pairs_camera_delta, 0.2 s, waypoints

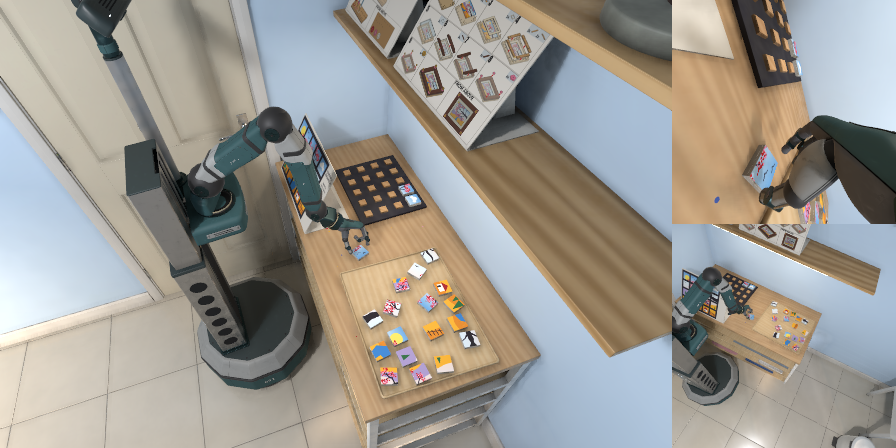R 86 84 1486, 29 88 37, 87 -40 27, 38, tips 15 11 125, 15 83 125, 6 44 74. Base. Camera 1227, -6 -65 -76

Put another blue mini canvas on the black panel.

position x=+1 y=+1 z=-1 rotation rx=+13.6 ry=+5.2 rz=+13.6 grip=-1 thumb thumb_x=+0 thumb_y=+0 thumb_z=+0 middle middle_x=+0 middle_y=+0 middle_z=+0 | base forward=+0 left=+0 turn_left=+0.0
